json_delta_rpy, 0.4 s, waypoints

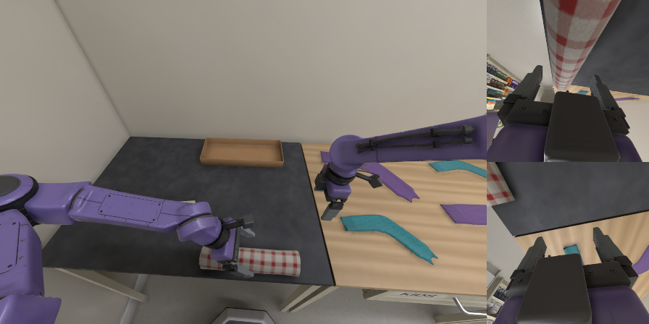R 458 -220 117, 0 0 -100, 100 -1 0, 94. L 309 4 66, -1 -57 -82, 100 -1 0, 94. Base. Head 4 46. Camera 130 5 616, 69 5 -72, 7 -100 0

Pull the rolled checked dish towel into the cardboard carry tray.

{"right": {"position": {"x": 0.1, "y": 0.0, "z": 0.0}}, "left": {"position": {"x": -0.4, "y": 0.7, "z": -42.4}, "rotation": {"roll": 0.0, "pitch": 0.0, "yaw": 0.5}}}
